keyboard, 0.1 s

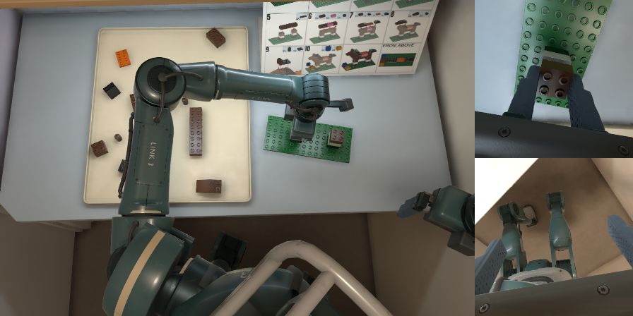R 318 652 69, 0 100 0, 89 0 -45, 110. L 151 957 345, 1 100 0, -16 1 -99, 31. Base. Camera 1028, 0 96 27, 100 0 0

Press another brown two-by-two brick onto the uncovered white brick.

L> f3 x11
